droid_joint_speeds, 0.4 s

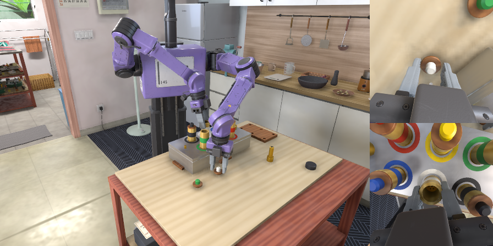R joints 130 2 56 114 -59 -47 63, 378 77 144, 18 19 -97, 73 -69 0, 36. L joints 95 12 60 65 -50 -78 31, 585 66 42, 0 0 -100, -63 -77 0, 39. Torso joints 733. Base. Camera 1371 -284 634, -88 24 -42, 26 96 -1

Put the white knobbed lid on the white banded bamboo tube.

[0.00, 0.00, 0.00, 0.00, 0.00, 0.00, 0.00, 0.73, 0.00, 0.00, 0.00, 0.00, 0.00, 0.00, 0.00, 1.00, 0.000, 0.000, 0.000, 0.000]
